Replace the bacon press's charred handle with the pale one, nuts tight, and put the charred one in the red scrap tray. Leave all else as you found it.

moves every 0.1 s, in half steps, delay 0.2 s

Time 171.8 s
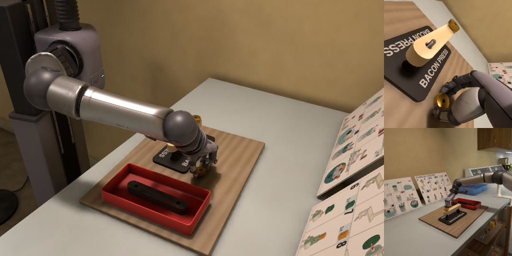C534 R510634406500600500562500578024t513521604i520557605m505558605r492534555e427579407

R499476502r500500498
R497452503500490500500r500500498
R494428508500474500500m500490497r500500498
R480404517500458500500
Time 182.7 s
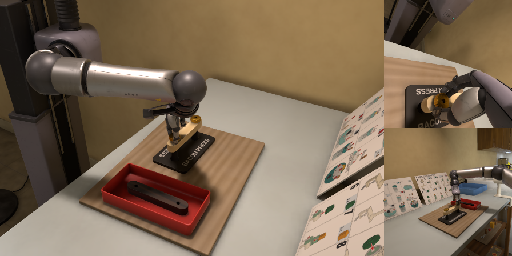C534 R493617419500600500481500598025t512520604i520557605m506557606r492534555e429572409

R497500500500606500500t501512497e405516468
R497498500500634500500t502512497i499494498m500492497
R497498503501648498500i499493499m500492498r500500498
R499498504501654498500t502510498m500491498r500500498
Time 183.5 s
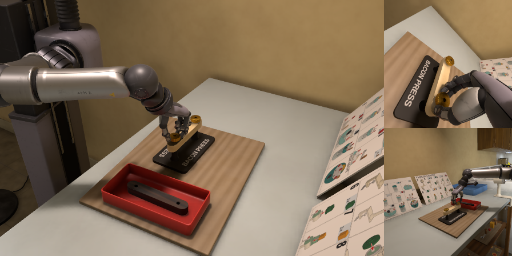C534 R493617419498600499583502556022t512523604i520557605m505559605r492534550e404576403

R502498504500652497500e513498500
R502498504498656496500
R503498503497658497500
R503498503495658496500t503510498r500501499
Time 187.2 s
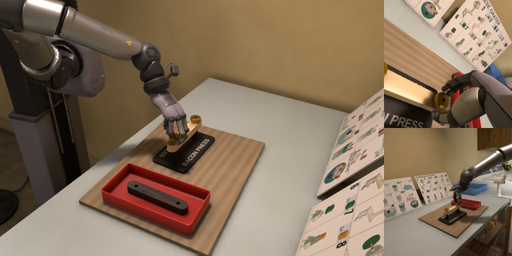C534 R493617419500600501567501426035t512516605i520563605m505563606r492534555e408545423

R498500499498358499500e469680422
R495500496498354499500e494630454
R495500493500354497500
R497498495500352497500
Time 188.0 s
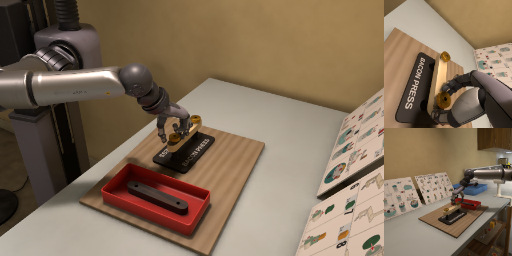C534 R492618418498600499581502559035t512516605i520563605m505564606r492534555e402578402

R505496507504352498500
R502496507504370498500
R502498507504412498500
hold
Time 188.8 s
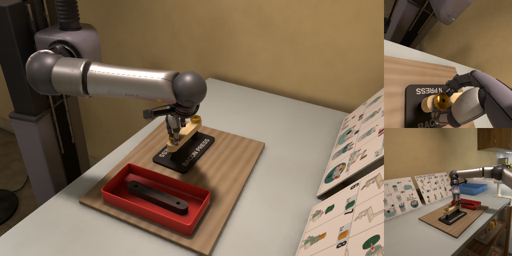C534 R493617419500600500479500598034t512516605i520563605m505563605r492534555e429572409

R499500502500502500500t500505500i500495500m500496500
R499500502500504500500
R499500502500506500500t500505500i500495500m500496500
R499498502498508499500t500505500i500495500m500496500
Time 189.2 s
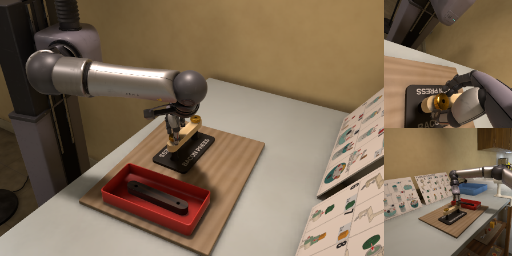C534 R493617419500600500478500598033t512516605i520562605m505562605r492534555e429572410

R499498502498516499500t501500500m500496500
R499498502498532499500t501505499i500498500m500499500
R499498502500568500500t501510498i499497499m500497499r500500498
R498500499500606500500t502514496i499495498m500496498e406514469
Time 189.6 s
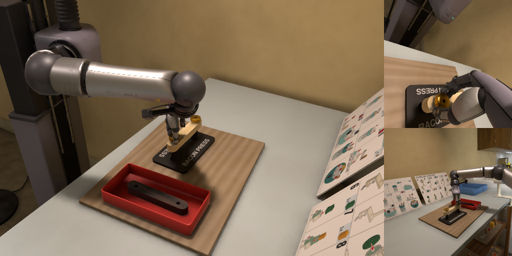C534 R493617419500600500482500598025t512520605i520556606m505558605r492534555e428572409

R499498502500634500500t501508498i499497499m500497499r500500497
R497498503501648498500m500495498
R499498504500654497500t502507498i499494498m499493498r500500498e381538477
R501498506501654496500t502508498i499493498r500500498
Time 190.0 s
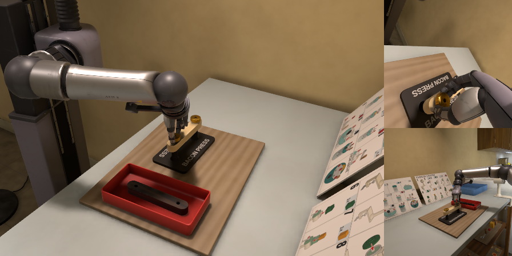C534 R493617418499600499527502596023t512523604i520557605m506559605r492534553e417573405

R502498507501652496500t502509498r500500498
R502498507501648496500t502508498m500492497r500500498e450530495
R503498505501646496500r500500498e480520496
R503498503499648494500r500501498e510500500
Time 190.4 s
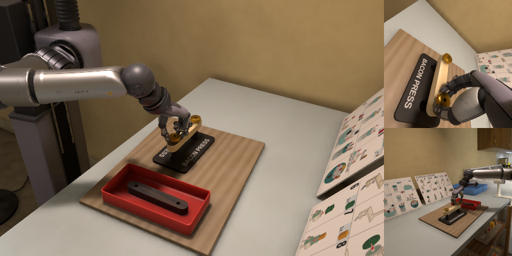C534 R493617419498600499588502548022t512523604i520557605m505559605r492534551e400578403

R503498503498652496500m500493498
R503496503498654496500
R503496503497656497500e590406536
R503498500497658497500r500501499
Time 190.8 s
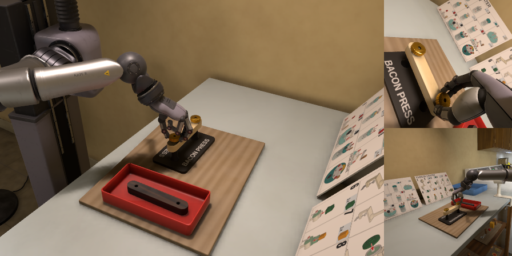C534 R493618419498600501596502473022t512523604i520557605m505559605r492535548e399579402

R503498500496658499500
R503496500496658499500
R502496501496658499500t500507499i499495499m500495499r500501499
R502498501494658501500e616448586
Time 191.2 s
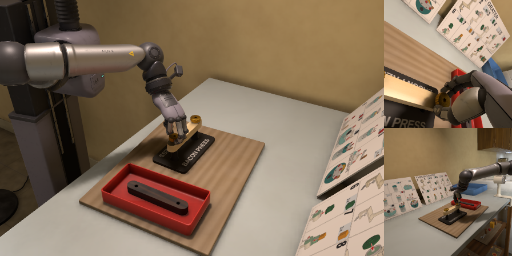C534 R494618419499600502546502411022t513523604i520557605m505558605r492536547e414564409

R499498502496656502500t500509498e607446599
R499498502496656502500t501511497i499495499m500495498e600448611
R497498500497656500500e593462613
R497496500497656497500e585480604
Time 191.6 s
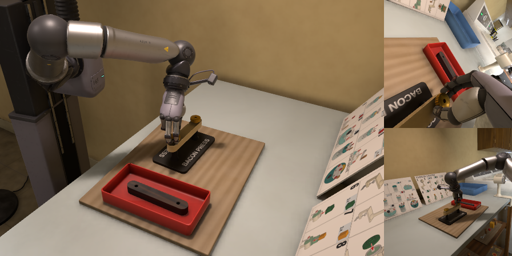C534 R494618419499600501465501406023t512522604i520556605m505558605r492536546e432555421

R497496500497624497500e563494578
R499496502497578497500
hold
hold
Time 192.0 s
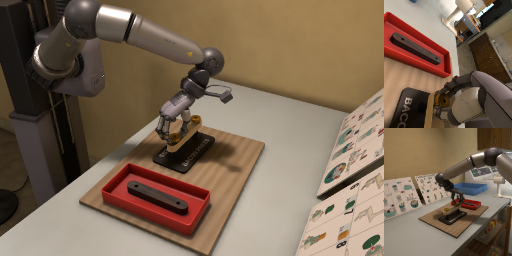C534 R494618418499600500408499460022t512521604i520555605m505557604r492537546e445551437

hold
hold
R499496504500496500500t502510498
R499496504501486498500t501504499i500498499m500498499e497490510
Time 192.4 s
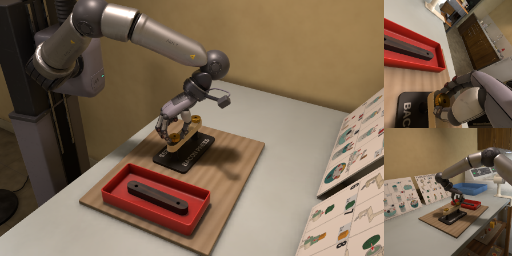C534 R494618418500600499403500475022t511522604i520556605m505558605r492537546e447551439

R499496504501450498500t500499500i500501500m500501500
R501496506500410500500t500498500i500502500m500502500
R499496507500378500500t500497500i500503500m500503500e447452508
R499498507499362502500t499496500i500504500m500504500
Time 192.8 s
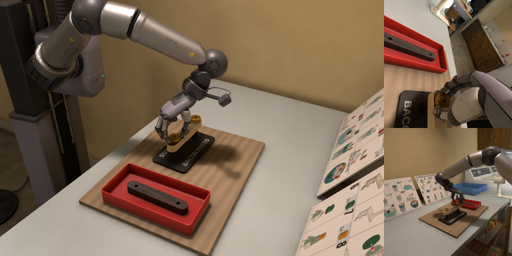C534 R494617418500600500407500463025t512521604i520557605m505559605r492537546e447550440

R498498506500356500500m500502500e416454480
R499498504500354500500t500498500i500503500r500499503
R498498506500354500500t501499500r500498505e395474452
R498498506500354500500r500498506
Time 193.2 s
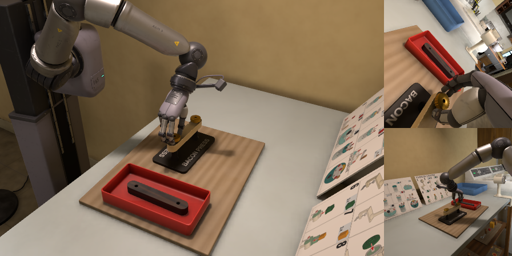C534 R494617419500600500453500411032t511517604i520561605m505562605r492536547e438542441

R498498506499354502500r500499505e382510426
R498498506500356500500r500499504
R499498507498364499500
R499498504498376499500m500501500e396586393
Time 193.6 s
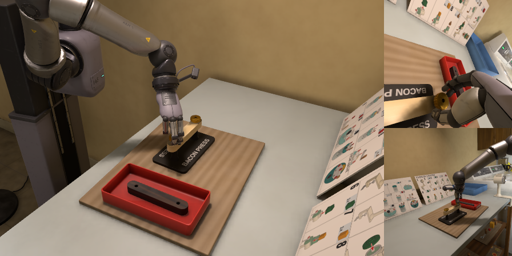C534 R493617419500600501528501404033t512516604i520562605m505562605r492534553e421539433

R499498504498380499500e404634374
R499500504498374499500e417680369
R499500502500366500500e437700388
R498500499498358499500e464682421
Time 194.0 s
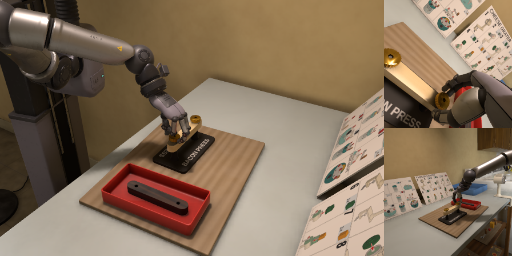C534 R493617420500600501582501443034t512516604i520562605m505563605r492534555e405549418

R497500497498356499500e493634452
R497500495498354499500
R497498495500352497500
R500498497500352497500
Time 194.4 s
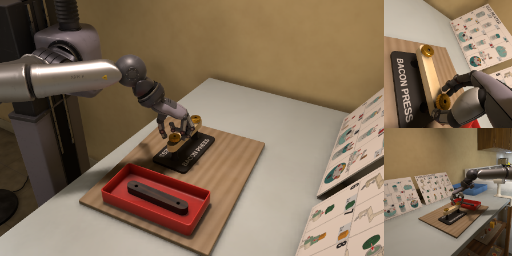C534 R493617420498600500599502513034t512516604i520562605m505563605r492534555e398576403

R503496500503352497500
R504496501503352497500
R505496504504350498500
R503496505504350498500
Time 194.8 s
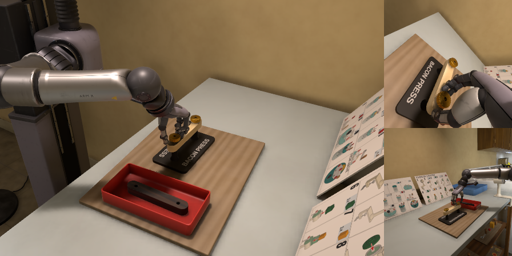C534 R492618418498600499563502578034t512516604i520562605m505563605r492534555e405577403

R504496508504368498500
R502498507504408498500
R501498506
hold
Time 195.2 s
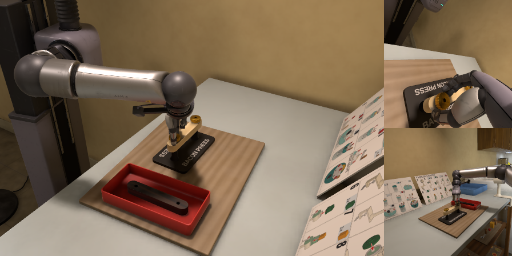C534 R493617419499600499493501600034t512516604i520562605m505563605r492534555e424572407

hold
hold
hold
Rt500504500i500495500m500496500
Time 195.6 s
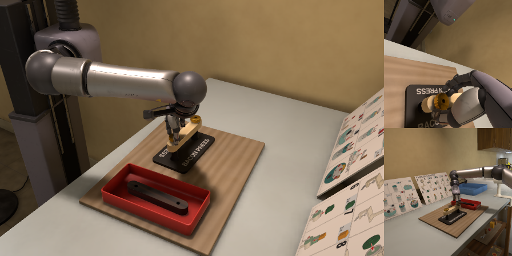C534 R493617419500600500479500598034t512516604i520562605m505563605r492534555e429572410

R499498502498504499500
Rt500504500i500495500m500496500
R499498502500508500500t500503500i500496500m500496500
R499498502500516500500t500498500i500497500m500496500
R499498502500532500500t500499500i499500500m500498500
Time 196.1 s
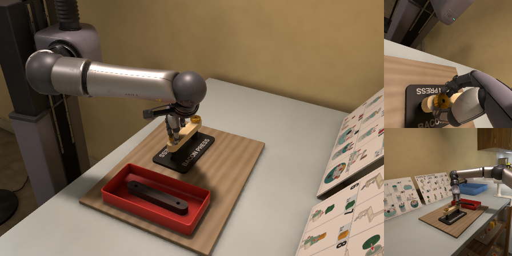C534 R493617419500600500480500598027t512519604i520558605m505560605r492534555e429572409

R497498500498568499500t501505499i499498499e439510476
R497500500498606499500t501511498i499496499m500497499r500500498
R497498500500634500500t501513497i499494498m500495498
R497498503501648498500t501510498r500500497
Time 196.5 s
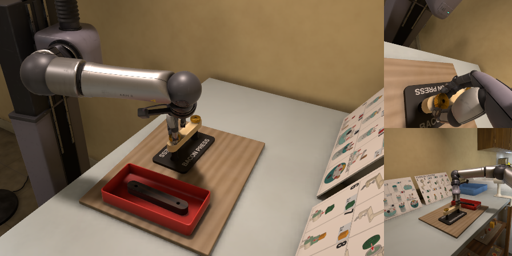C534 R493617419500600500494500600025t512519604i520557605m505558605r492534555e425572408

R499498504501652498500t502509498i499492498m500492497
R501498506503652497500r500500498e398538485
R501498506503650497500m499491497r500500498
R501498506501646496500r500500498e448532493
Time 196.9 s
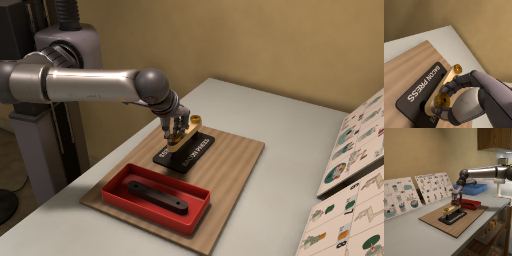C534 R493617419499600498562502579022t511523604i520557605m506559605r492534552e407575403

R502498504501646496500e478526495
R502498504498646496500r500501498e507504498
R503498503498650496500
R503498503498654496500
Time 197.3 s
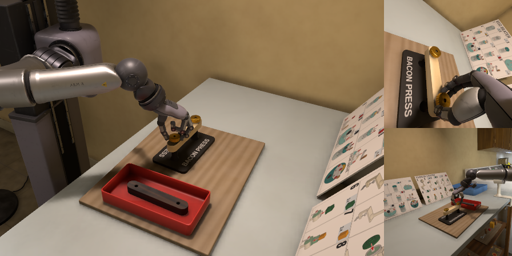C534 R493618419498600500599502513022t511523604i520557605m505559605r492534550e398580402

R502498501498658496500
R502498501497658497500t503509498m500492498r500501499e607400550
R502498501496658499500
R502498501496658499500
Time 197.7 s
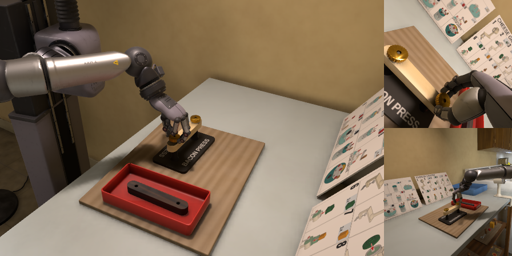C534 R493618420499600501579502439022t512523604i520556605m505559605r492535548e405572404

R500498500494658501500
R502498501496658502500e619448583
R499498502496656502500e610446599
R499498502497656500500t500511497m500495498r500501499e601448610
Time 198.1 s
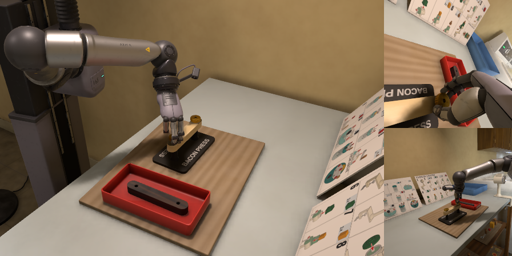C534 R494618419500600501508501400022t513522604i520556605m505557605r492535548e422559414

R499498502497656500500e595460615
R497498500497656500500e588480607
R499496502498628499500e567494582
R499496502497584497500
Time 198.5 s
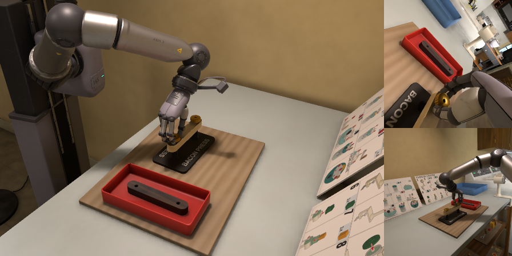C534 R494618419499600501432500426022t513521604i520555605m505557605r492536547e439551429

hold
hold
hold
hold
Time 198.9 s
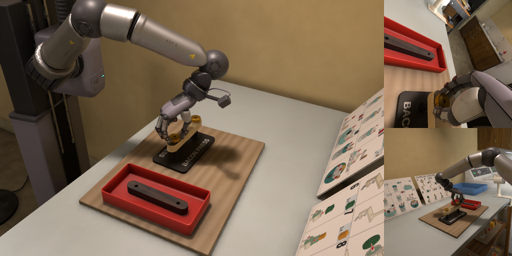C534 R494618418500600500404500473022t512521604i520555605m505557605r492536547e447551439

Ri499495499
R499496504500496500500t501505499i500497499m500498499
R499496504500486500500t500499500i500500499m500501500e498490512
R501498506500450500500t500498500i500502500m500501500
R501498506500410500500t500497500i500503500m500503500
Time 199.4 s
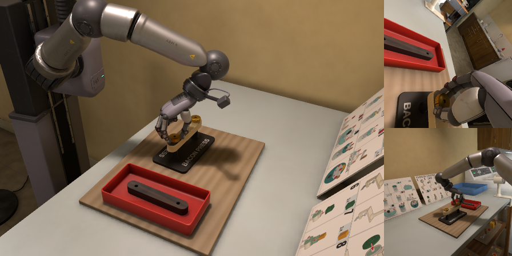C534 R494618418500600500403500475023t512521604i520555605m505558605r492536547e447551439

R501498506500378500500t500496500i500503500m500504500e447452508
R501496506500362500500t500497500m500503500
R499496504500356500500i500503500m500501500r500500501e414454481
R498498506499354502500r500499504
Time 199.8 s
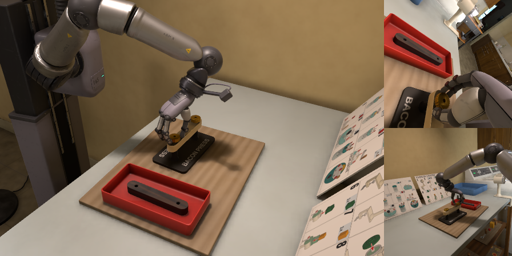C534 R494618419500600500418500443029t512518604i520559605m505561605r492536547e444546442

R498498506499354502500i500502500m500501500r500497505e396474453
R498498506499354502500t501499500r500498506
R498498506500354500500i500501500e381508425
R498498506500354500500r500500503
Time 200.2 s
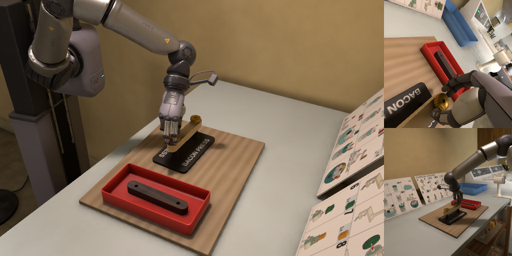C534 R494618419500600500481500402033t512517604i520561605m505562605r492535550e430539439

R498498506500362500500r500500502e385548410
R498500506500372500500e393590388
R499500504498376499500e401640371
R500500503498372499500e415684370
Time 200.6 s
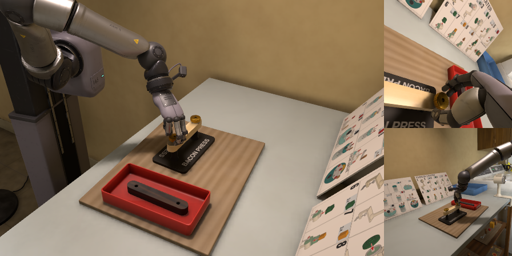C534 R493617419500600501554501416034t513516604i520562605m505563605r492534555e412542427

R502500501498364499500e440700391
R500500500498358499500e469682422
R497500497500356500500e494630454
R495498493501354498500
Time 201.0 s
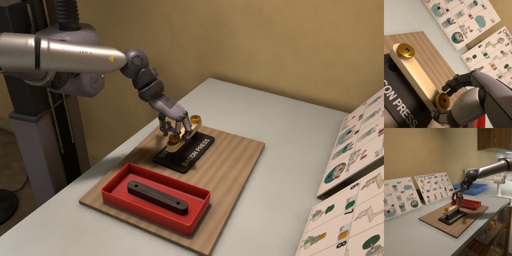C534 R493617420499600500595501468034t513516604i520562605m505563605r492534555e399564408

R497498495501352498500
R500496497501352496500
R503496500501352496500
R503496503504352495500
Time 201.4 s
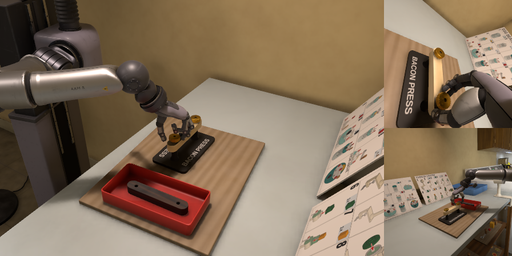C534 R492618419497600500591502542034t513516604i520562605m505563605r492534555e400579402

R505496504503350497500
R503496505504350498500
R504496508504370498500
R502498507503412500500
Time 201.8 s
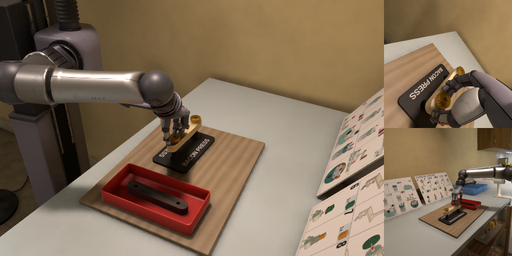C534 R492618418499600499536502593034t513516604i520562605m505563605r492534555e414574405

R501498506
R497498503500482500500
hold
hold
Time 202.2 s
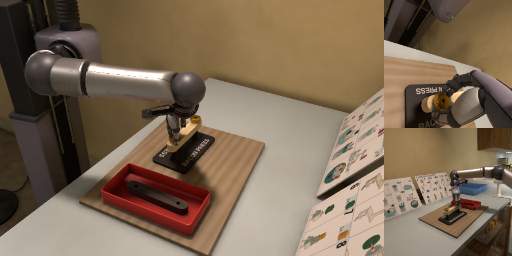C534 R493618419500600500481500598034t513516604i520562605m505563605r492534555e429573409

hold
R499500502500502500500t500504500i500496500m500495500
R499498502500504500500
R499498502500506500500
R499498502498508499500t500503500i500496500m500495500
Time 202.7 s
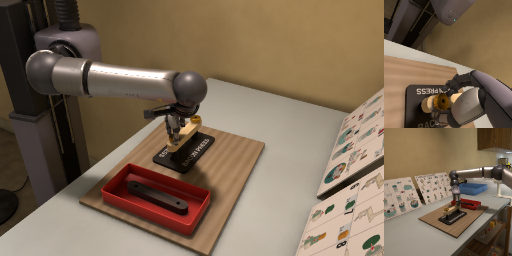C534 R493617419500600500478500598033t513516604i520562605m505562605r492534555e429572410

R499498502498516499500
R499498502498532499500t500499500i500499500m500499500
R497498500500568500500t500504499m500499499
R497500500500606500500t501509498i499498499m500496498r500500498
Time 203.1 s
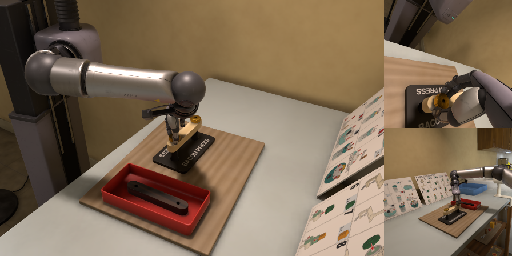C534 R493617419500600500482500598025t513519604i520557605m505557605r492534555e428572409

R497500500500634500500t501512498i499496499m500494498e380524466
R497498503501648498500t501509498r500500497
R499498504501652498500t501509498i499494499m500491497
R501498506503652497500t502508498r500500498
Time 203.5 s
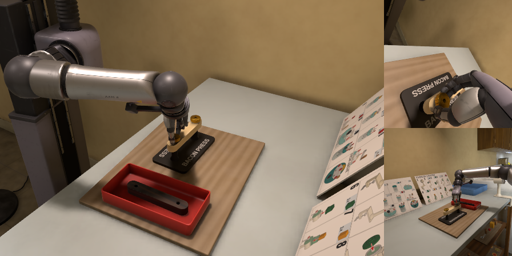C534 R493618419499600499526502596023t512522604i520557605m505559605r492534554e417573405

R501498506501648496500r500500498e421534492
R501500506501646496500r500500498e448534493
R501498506501644496500e478526495
R502498504500646497500r500500498e508502499
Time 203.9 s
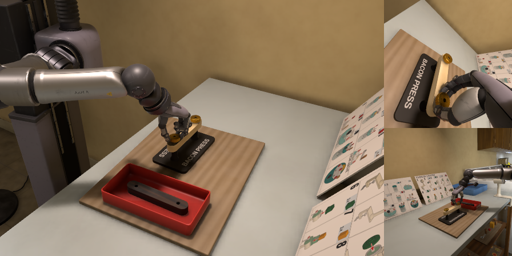C534 R493618419498600499587502548022t512523604i520557605m506559605r492534551e400578403

R502498504498650496500
R503498503497654497500
R503498503497658497500m499491497r500501499
R502498501497658497500e608400548
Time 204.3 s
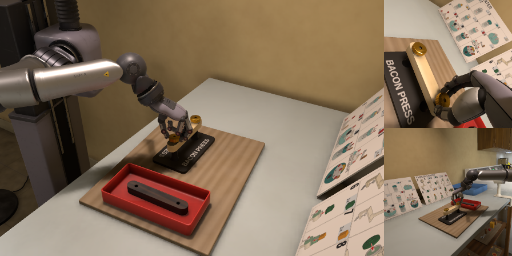C534 R493618419498600501597502475022t512523604i520557605m506559605r492534549e399579402

R502498501496658499500
R502498501496658499500
R502498501494658501500r500501499
R500498503496658502500e617448584
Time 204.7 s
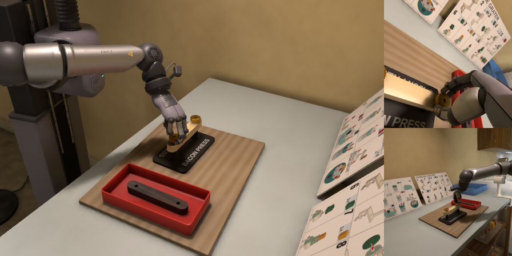C534 R494618419500600502548502412022t513523604i520557605m505558605r492535548e413565408

R499498502496656502500e607446599
R499498502497656500500e600448611
R497498500497656500500e593460613
R497498500497658500500e587478608
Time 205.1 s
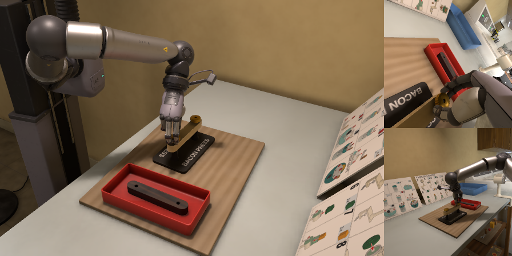C534 R494618419499600501467501405022t513522604i520556605m505557605r492536547e431555420

R499496502497628497500t499510498i500496499m500494499e567494582
R500496503497584497500
hold
hold
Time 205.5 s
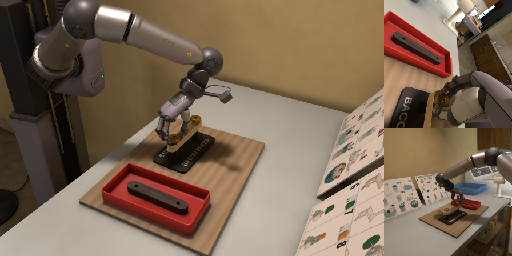C534 R493618418499600501409499458022t514521604i520555605m505556605r492536547e445551436

Rt500506499i499498500m500495498
hold
hold
R499498502500498500500t500503499i500499499m500498499
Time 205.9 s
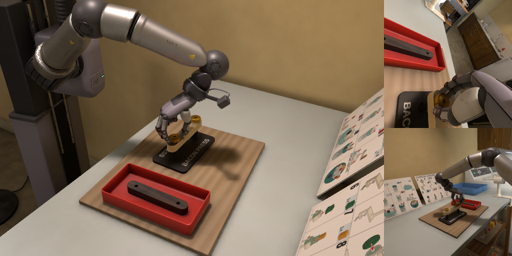C534 R494618418500600500403500475023t512521604i520556605m505557606r492536547e447551439

R499498504500492500500t500500499i501500500m500500501e501492511
R499498504500466500500t500499500i500502500m500501500e495478525
R501498506500426500500t500497500i500503500m500503500
R501498506500390500500t500496501i500504500m500504500
R499498504500366500500t500497500e437448507
